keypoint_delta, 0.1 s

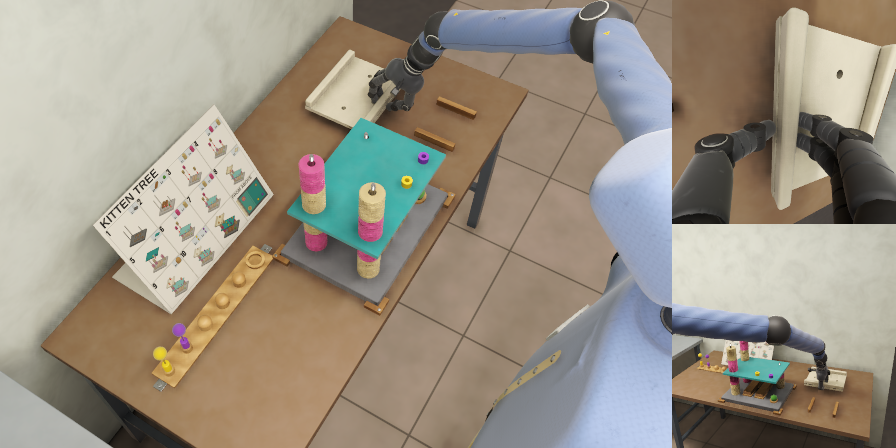R 126 1453 1418, -35 91 21, -78 -41 48, 23, tips 0 -22 177, 15 23 179, -15 24 178. Base. Camera 1501, -1 83 56, 100 1 0

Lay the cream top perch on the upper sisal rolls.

R500500500487493508512506492t500512495i500491497m500493498 B500500500
